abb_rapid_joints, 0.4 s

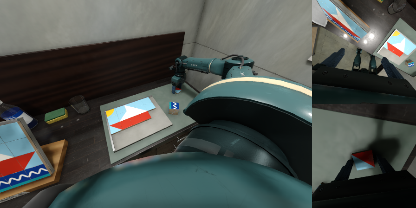R joints 61 77 -75 68 -92 75 -13, 414 -596 22, 0 -1 -100, 7 -100 1, 72. L joints 122 27 -94 82 -63 105 -122, 462 122 375, 0 0 -100, 1 -100 0, 110. Torso joints 442. Base. Head -45 46. Camera 87 -57 501, 49 -49 -72, -70 -71 0
T_ROB_R: MoveAbsJ [60.7,76.5,-74.7,67.7,-91.6,75.3,-13.4], vmax, fine, tool0;
T_ROB_R: g_MoveTo 71.6;
T_ROB_L: MoveAbsJ [122.1,27.2,-93.6,81.6,-62.8,105.2,-122.5], vmax, fine, tool0;
T_ROB_L: g_MoveTo 110.0;
Set_torso [441.6];
Set_base [0.0,0.0,0.0];
Set_head [-44.6,46.0];

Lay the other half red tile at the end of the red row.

T_ROB_R: MoveAbsJ [60.7,76.5,-74.7,67.7,-91.6,75.3,-12.9], vmax, fine, tool0;
T_ROB_R: g_MoveTo 44.6;
Set_base [-0.2,0.0,0.0];
